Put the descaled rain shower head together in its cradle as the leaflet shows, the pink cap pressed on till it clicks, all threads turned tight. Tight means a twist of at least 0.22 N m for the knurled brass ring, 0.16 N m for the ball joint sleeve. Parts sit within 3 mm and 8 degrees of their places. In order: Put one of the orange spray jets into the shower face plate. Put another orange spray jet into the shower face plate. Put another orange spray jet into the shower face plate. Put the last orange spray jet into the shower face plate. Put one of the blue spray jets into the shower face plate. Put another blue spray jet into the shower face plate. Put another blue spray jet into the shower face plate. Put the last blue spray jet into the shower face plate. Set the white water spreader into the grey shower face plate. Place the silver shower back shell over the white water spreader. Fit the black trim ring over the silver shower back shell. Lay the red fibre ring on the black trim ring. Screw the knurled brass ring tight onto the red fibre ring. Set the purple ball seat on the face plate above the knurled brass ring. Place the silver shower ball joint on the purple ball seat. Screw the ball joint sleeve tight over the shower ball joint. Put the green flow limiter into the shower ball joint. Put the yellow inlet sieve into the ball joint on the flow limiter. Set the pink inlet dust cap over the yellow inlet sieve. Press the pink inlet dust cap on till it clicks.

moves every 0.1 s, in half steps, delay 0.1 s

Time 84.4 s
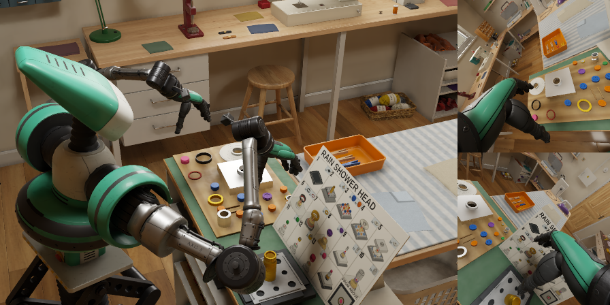C533 R533724562501600500575499566096t515488623i521606624m504606625r487607622l472604602e512724475 L476732639500600500425500434096t515512623i521394624m504394625r487393622l472396602e389707669

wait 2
Ri501500500r500489501l500498501
Ri502500500m501500500r500458494l502476507
Rm502500500r502437467l506446496
Rm502500500r503451448l507440468
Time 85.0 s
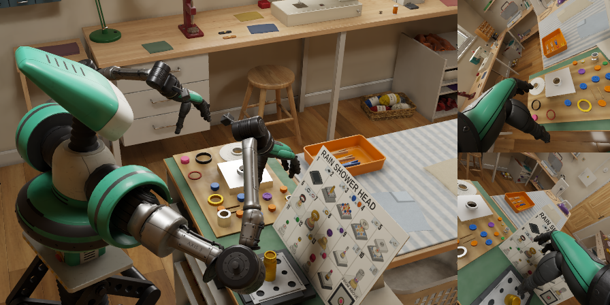C533 R533724562501600500575499566096t515488623i523605624m505606625r488560612l474574609e512724475 L476732639500600500425500434096t515512623i521394624m504394625r487393622l472396602e389707669

Ri501500500l505464455
Rl501491466
Rl500501485
Rr500501495
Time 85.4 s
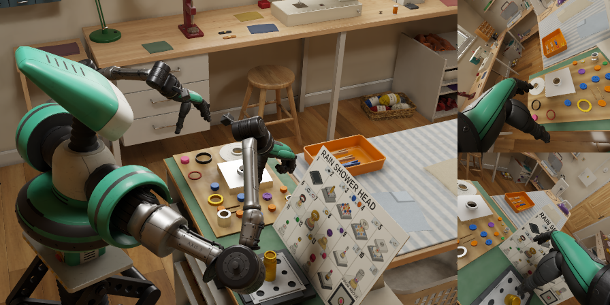C533 R533724562501600500575499566096t515488623i524605624m506606625r490539570l478539562e512724475 L476732639500600500424500434096t515512623i521394624m504394625r487393622l472396602e389707669

R500494500l500500497e500494500 L500494500
R498484498e496480494 L498484498e506504498
R498468498e494462492 L498468498e508502496
R498454498e494452494 L498456498e508492492
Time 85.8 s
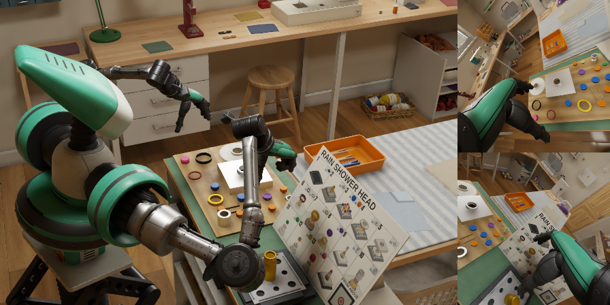C533 R533721562501600500575499566096t515488623i524605624m506606625r490540566l478539559e512720475 L476729638500600500424500434096t515512623i521394624m504394625r487393622l472396602e390707669

R498444498502500498500e496450500 L498444500e506478490
R498444500e498454504 L498444500502500498500e508476490
R500458500500500500500e498460502 L498458500e504478492
R500468500e496466500 L500468500500500500500e502480492
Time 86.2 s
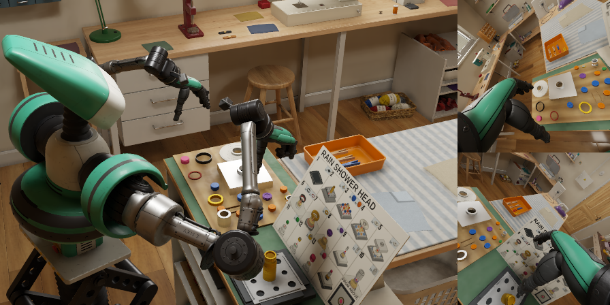C533 R533711562502600501575498566096t515488623i524605624m506606625r490540566l478539559e511711475 L476718638501600501425501434096t515512623i521394624m504394625r487393622l472396602e391703667

R500464500e496460500 L502464500e502474490
R500456500e496454500 L502456500e502468490
R500458500e494452498 L500458500e500468492
R500456500e496454498 L498458500e502470492
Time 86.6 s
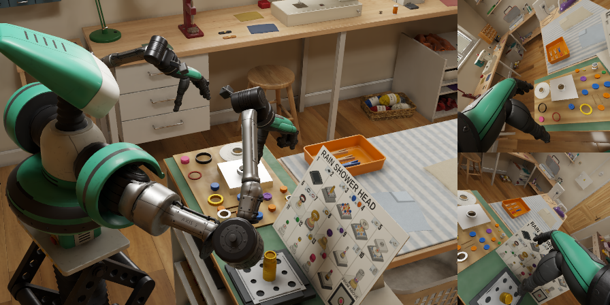C533 R533703562501600501575499566096t515488623i524605624m506606625r490540566l478539559e510703475 L476710638500600500424500434096t515512623i521394624m504394625r487393622l472396602e391697665

R500462502e496458498 L500462500e502472492
R500462502e496458500 L500462502e504474492
R500464502e496458498 L502462502e502472492
R500460500e496456496 L500460500e502472492
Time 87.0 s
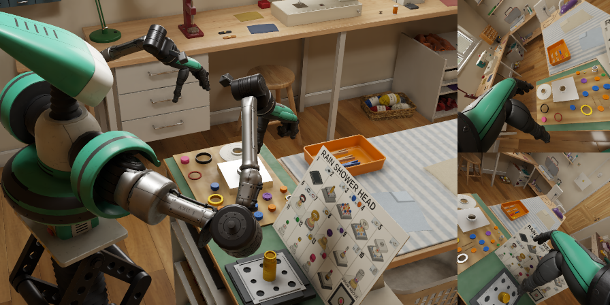C533 R533695562501600501575499566096t515488623i524605624m506606625r490540566l478539559e510694475 L476702639501600500424500434096t515512623i521394624m504394625r487393622l472396602e392691663

R500462500e496456496 L500462500e504476492
R500464500e496456496 L500464500e506480490
R502472500e494454490 L500472500e504484490
R502484500e494468492 L500486500e506498490
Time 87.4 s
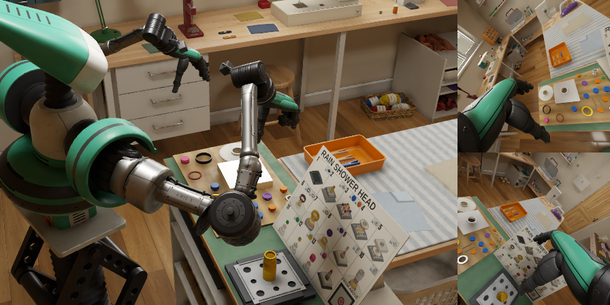C533 R533688562501600501575498566096t515488623i524605624m506606625r490540566l478539559e509685474 L476695639501600500424500435096t515512623i521394624m504394625r487393622l472396602e392687662

R500496500e498486496 L500498500500500502500e506508494
Re500500502
hold
R500496500500500500500
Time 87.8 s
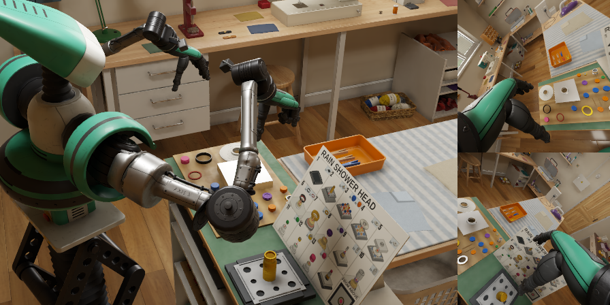C533 R533687562501600501575499566096t515488623i524605624m506606625r490540566l478539559e508684473 L476695639500600500424500434096t515512623i521394624m504394625r487393622l472396602e393688661

hold
B500501500
B502507503
B506517507
B511529513
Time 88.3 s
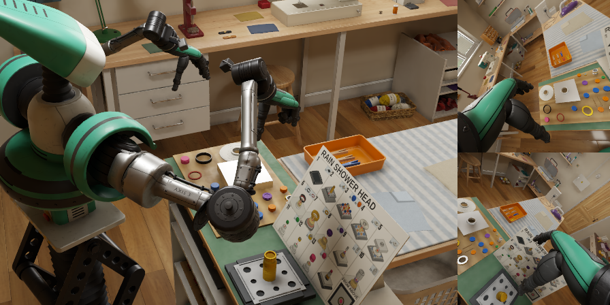C533 R533687563501600501575499566096t515488623i524605624m506606625r490540566l478539559e508684477 L475694639500600500425500434096t515512623i521394624m504394625r487393622l472396602e391688663

R494498514498500500500 B515540517
B518550521
B520558524
R496496504 B522563527
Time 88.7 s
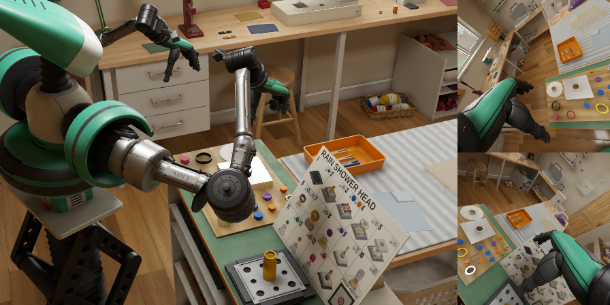C533 R526688587501600501572499570096t515488623i524605624m506606625r490540566l478539559e504684501 L464695660500600500428500430096t515512623i521394624m504394625r487393622l472396602e377688681

B522566529
B522567529
B522565528
R498498500 L498498500 B522561526
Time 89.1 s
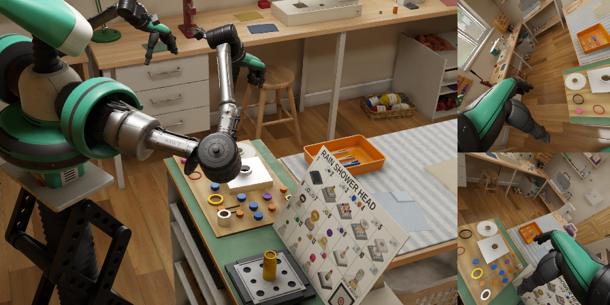C533 R511687622501600500566499575096t515488623i524605624m506606625r490540566l478539559e496684535 L444695690500600500434500425096t515512623i521394624m504394625r487393622l472396602e356688704

B519555524
L504498496500500500500 B516547520
B513537516
B510526511
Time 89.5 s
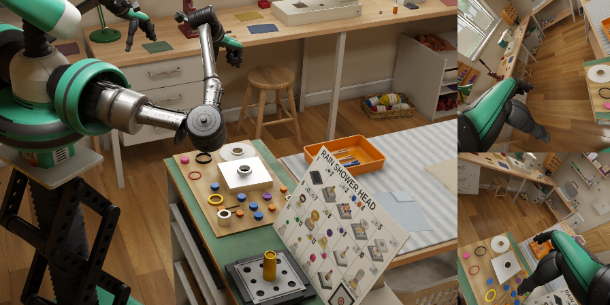C533 R496687651501600500561499579096t515488623i524605624m506606625r490540566l478539559e489684560 L425695715500600499439500421096t515512623i521394624m504394625r487393622l472396602e339688720

B505514506
hold
hold
hold
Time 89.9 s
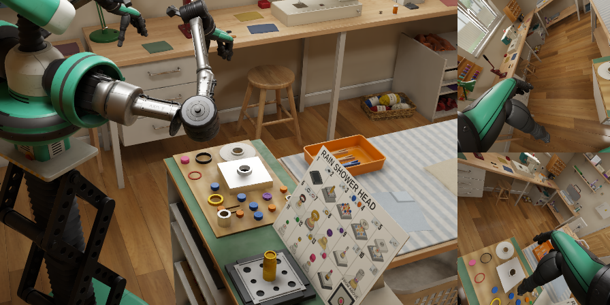C533 R493687657501600500560499580096t515488623i524605624m506606625r490540566l478539559e487684564 L421695719500600499440500420096t515512623i521394624m504394625r487393622l472396602e335688723

L500498498
hold
hold
hold
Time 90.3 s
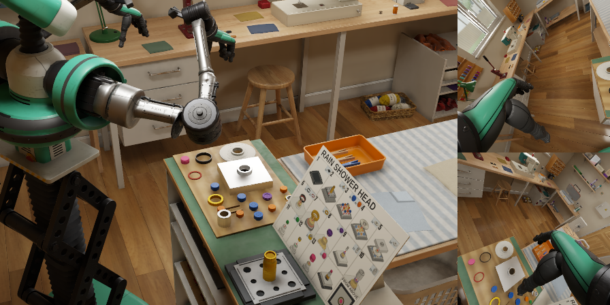C533 R493687656501600501560499580096t515488623i524605624m506606625r490540566l478539559e487684564 L421695719500600500440500420096t515512623i521394624m504394625r487393622l472396602e335688723

hold
hold
hold
hold
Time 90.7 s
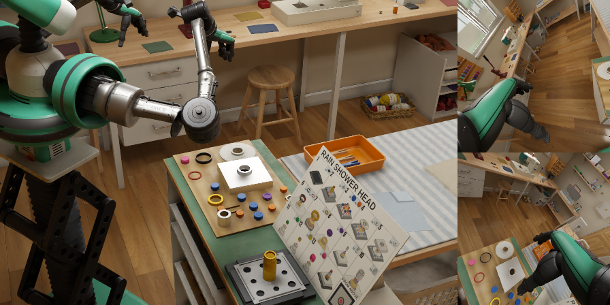C533 R494687656501600501560499580096t515488623i524605624m506606625r490540566l478539559e487684564 L421694719500600500440500420096t515512623i521394624m504394625r487393622l472396602e335688723

R496504504502502504500
R492512510504504512500
R486524518509506524500
R481534526515512536500e496502486
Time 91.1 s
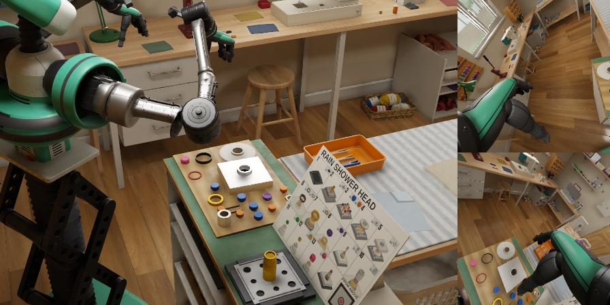C533 R492689658496600503561501579096t515488623i524605624m506606625r490540566l478539559e487685564 L421695719500600500440500420096t515512623i521394624m504394625r487393622l472396602e335688723

R473544535519518550500e493498476
R469548539522526564500e491498472
R467548543524536577500e489500472
R473544545524548589500e489498468
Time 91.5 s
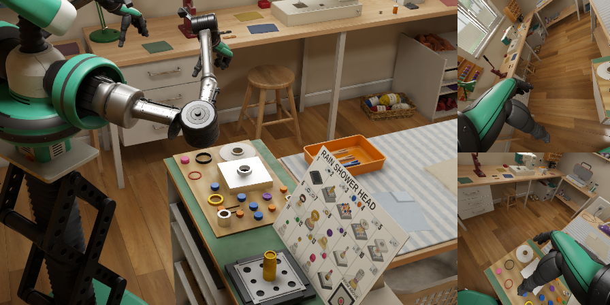C533 R486697666462590519569514571096t515488623i524605624m506606625r490540566l478539559e486685559 L421694719500600500440500420096t515512623i521394624m504394625r487393622l472396602e335687723

R485540542524558601500e487494464
R507536540523570609500e487494466
R535532533519580616500e485490464
R567538522517590618500e487482470
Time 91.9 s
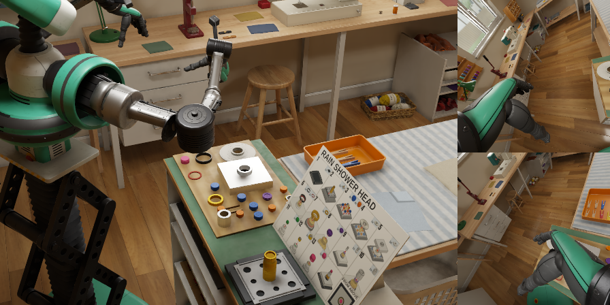C533 R483703676428542556569555547096t515488623i524605624m506606625r490540566l478539559e483684553 L421694719500600500440500420096t515512623i521394624m504394625r487393622l472396602e335688723

R598546508515598616500
R624558487515604612500
R641570463515606606500
R649580436514606598500
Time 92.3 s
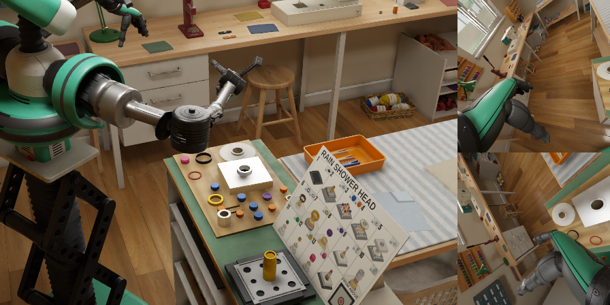C533 R504711678471487595529593521096t515488623i524605624m506606625r490540566l478539559e481679548 L421695719500600500440500420096t515512623i521394624m504394625r487393622l472396602e335688723

R646586412514602586500
R636584395516598572500
R617578385515590558500
R597568384513580546500
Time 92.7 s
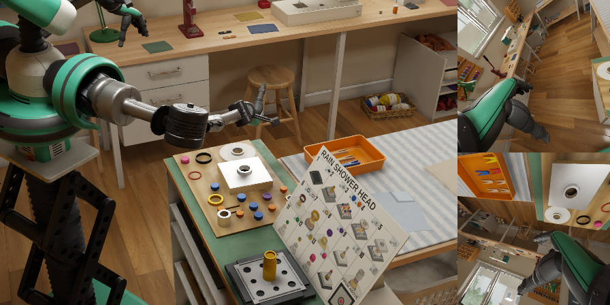C533 R536728660547481586488595527096t515488623i524605624m506606625r490540566l478539559e479675545 L421695719500600500440500420096t515512623i521394624m504394625r487393622l472396602e335688723

R575556394511568534500e498478496 Le502500500
R554544411509552524500e500480502
R533528439506536514500e500486502
R517510468504520506500e498492498
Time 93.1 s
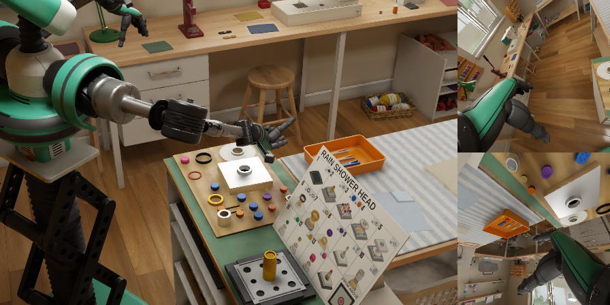C533 R551739639582491557482589541096t515488623i524605624m506606625r490540566l478539559e479672545 L421695719500600500440500420096t515512623i521394624m504394625r487393622l472396602e335688723

R504504488
hold
hold
hold
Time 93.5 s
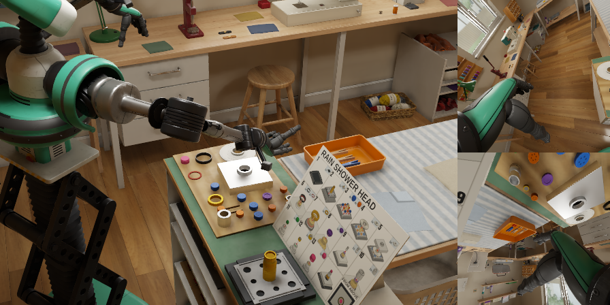C533 R552740636585491552483589543096t515488623i524605624m506606625r490540566l478539559e479672545 L421694719500600500440500420096t515512623i521394624m504394625r487393622l472396602e336688723

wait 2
R500498502
R502494508504502502500
R506486520512508502500
R511476536524514503500
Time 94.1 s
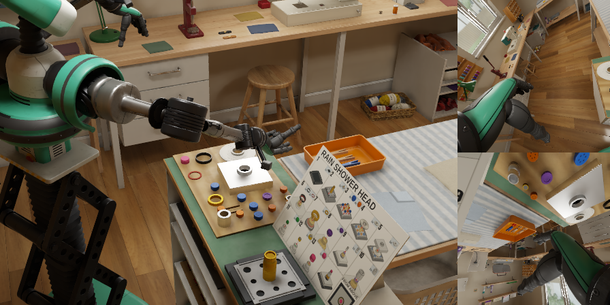C533 R553739637586490550483587547096t515488623i524605624m506606625r490540566l478539559e479673545 L421694719500600500440500420096t515512623i521394624m504394625r487393622l472396602e336688723

R513466550536520505500
R517454556546528509500
R521446556554536513500
R525444549561542521500e505580530
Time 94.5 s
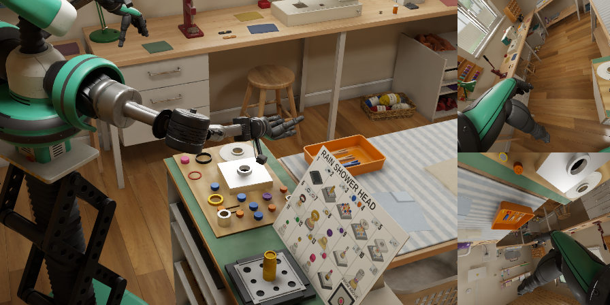C533 R557730647594483528490568573096t515488623i524605624m506606625r490540566l478539559e480684548 L421695719500600500440500420096t515512623i521394624m504394625r487393622l472396602e336688723

R527448537567548526500e499590534
R526460519569554534500e493596540
R522476505571558540500e487598548
R514496494571558548500e479598553
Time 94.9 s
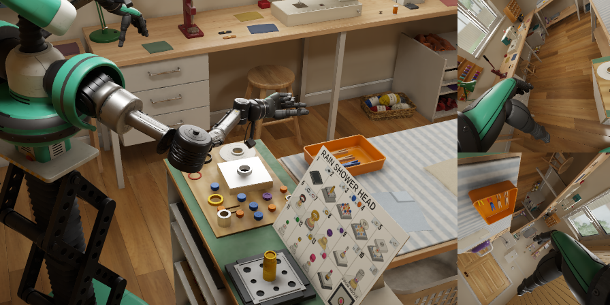C533 R563722650599502488511527596096t515488623i524605624m506606625r490540566l478539559e480703556 L421695719500600500440500420096t515512623i521394624m504394625r487393622l472396602e335688723

R509516478573562558500e473592555
R505538460582566570500e469584553
R499554450588568578500e465576547
R487568448584568578500e461568543
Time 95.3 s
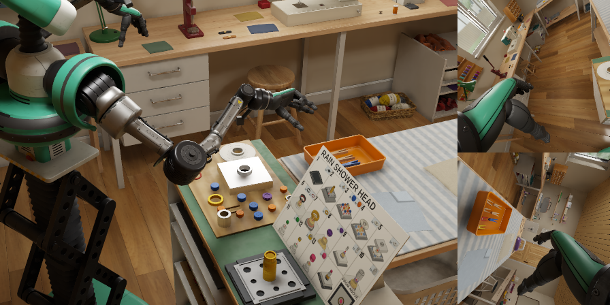C533 R563731642573559465551487585096t515488623i524605624m506606625r490540566l478539559e474720566 L421695719500600500440500420096t515512623i521394624m504394625r487393622l472396602e335688723

R473576455576564574500e459560541
R463574465566558568500e461550537
R459568473554548563500e465540531
R462556481541540553500e471532527
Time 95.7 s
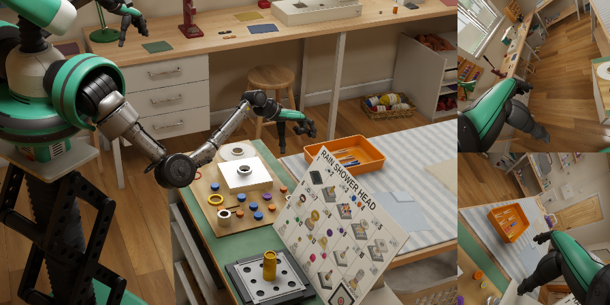C533 R555748634522596485586488550096t515488623i524605624m506606625r490540566l478539559e466731573 L421695719500600500440500420096t515512623i521394624m504394625r487393622l472396602e335688723

R468542487531530541500e476524521
R476528493521520528500
R488514496510510514500
R496502498
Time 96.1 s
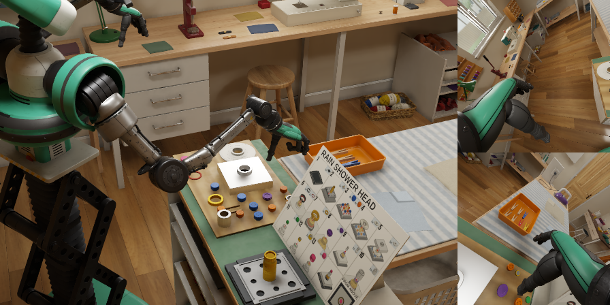C533 R549755633500600500594500535096t515488623i524605624m506606625r490540566l478539559e462734576 L421695719500600500440500420096t515512623i521394624m504394625r487393622l472396602e335688723

hold
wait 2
R500504500t500505501i500492501m500495500
R500510500t500510501i500486501m500489500
R500516500t500511501i500486500m500488500
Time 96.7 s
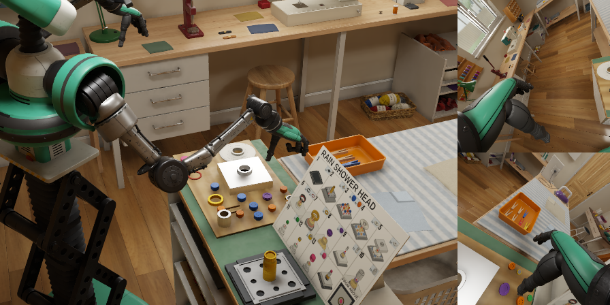C533 R549755633500600500594500535095t515491624i524600625m506603625r490540566l478539559e462734576 L421695719500600500440500420096t515512623i521394624m504394625r487393622l472396602e335688723

R500516500t500513500i500489500m500488500
R500516500t500512500i500488500m500488500
R500518500t500512500i500488500m500488500
R500524500t500513500i500488500m500488500
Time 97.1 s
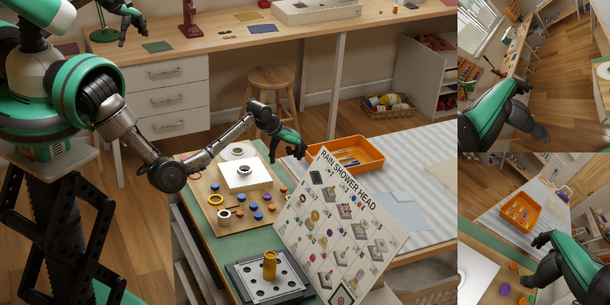C533 R549758633500600500594500535062t515507624i524582625m506587625r490540566l478539559e461735576 L421695719500600500440500420096t515512623i521394624m504394625r487393622l472396602e335688723

R500530500t500511500i500495500m500488500
R500532500t500510500i500495500m500493500
R500530500t500502500i500496500m500495500
R498532502t500503500m500497500
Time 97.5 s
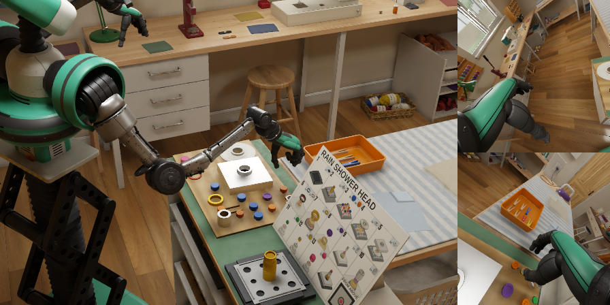C533 R549764633500600500594500535038t515520624i524573625m506574625r490540566l478539559e460736576 L421695719500600500440500420096t515512623i521394624m504394625r487393622l472396602e335688723

R498532502
R500532500t501512498i499495499m500494498r500501498l501501498
R500530500t500502500i500499500m500499500r500501500l501500500
R500532500i500501500r500500501
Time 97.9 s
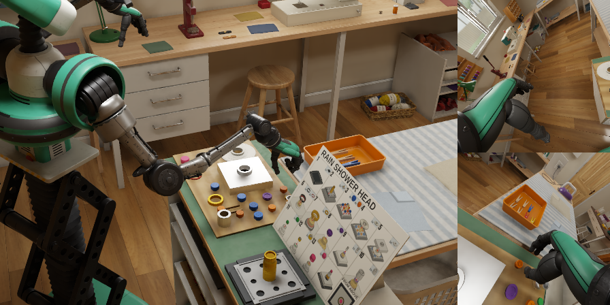C533 R549771633500600500594500535027t516527624i523568625m506569624r490541565l479539558e458737577 L421695719500600500440500420096t515512623i521394624m504394625r487393622l472396602e335688723

R500530500l500500501
R500526500t500498500
R500520502t500499500
R500516500
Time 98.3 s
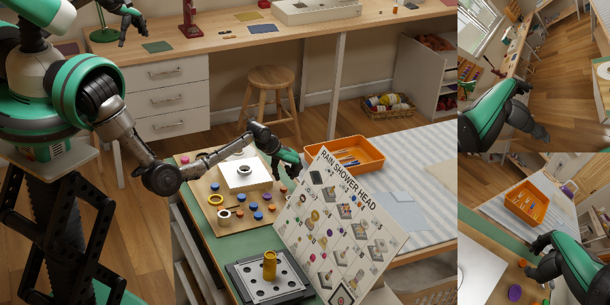C533 R549777634500600500594500535032t515523624i523570625m506570625r490540566l479539559e457738577 L421695719500600500440500420096t515512623i521394624m504394625r487393622l472396602e335688723

R500512500
R500510500
R500510500
R500508500
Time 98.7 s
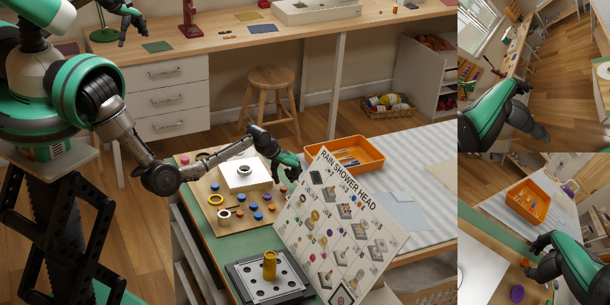C533 R549779634500600500594500535032t515523624i523570625m506570625r490540566l479539559e457738577 L421695719500600500440500420096t515512623i521394624m504394625r487393622l472396602e335688723

hold
hold
hold
hold
R498512498
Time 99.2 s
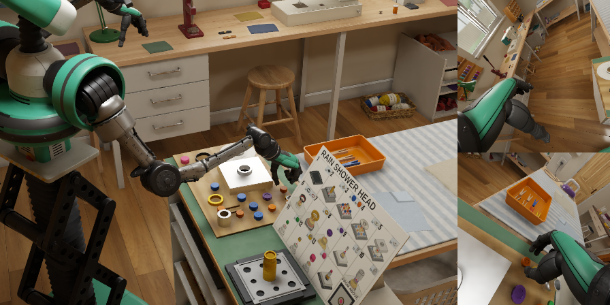C533 R549780634500600500594500535032t515523624i523570625m506570625r490540566l479539559e457738577 L421695719500600500440500420096t515512623i521394624m504394625r487393622l472396602e335688723

R498526498t500503500i500498500m500497500
R498534500t500505500i500496500m500495500
R500528500t500505500i500496500m500495500
R500518500t500504500i500496500m500495500
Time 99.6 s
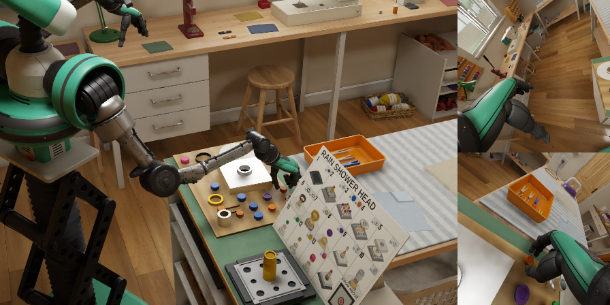C533 R549786634500600500594500535024t515527624i523567625m506566625r490540566l479539559e456739578 L421695719500600500440500420096t515512623i521394624m504394625r487393622l472396602e335688723

Rt500504500i500496500m500495500
Rt500504500i500496500m500495500
Rt500499500i500496500m500500499
Ri500495500m500501499
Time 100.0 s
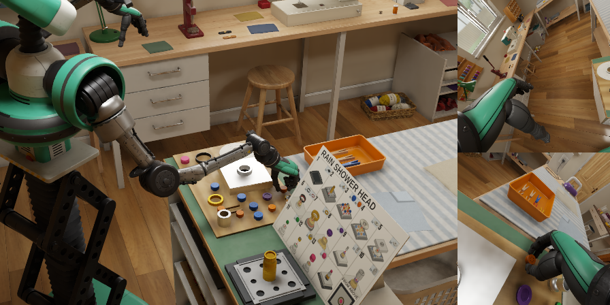C533 R549787634500600500594500535019t515528625i524563625m506563626r490540566l479539559e456739578 L421694719500600500440500420096t515512623i521394624m504394625r487393622l472396602e335688723

Rt500505499i500499500m500497499r500500499
Rt501510498i500499499m500495499r500500497l500500498
R500490498t500508498i500501499m500496499
R498474496i500499499m500497499r500500497l500500497
